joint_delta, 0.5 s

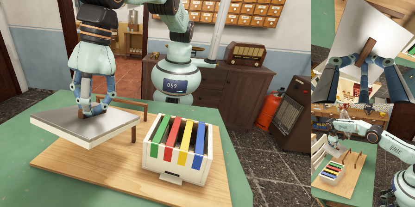R joints 14 61 33 -3 71 -84, 711 -199 191, 16 -12 -98, 34 94 -6, 14, tips 0 -20 147, 9 9 143, -8 9 144. Torso joints 311. Base. Camera 1016 -17 391, -88 -9 -47, -14 99 7

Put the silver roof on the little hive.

R464491488554568869486t500513494i496494497m505492496 B500500500
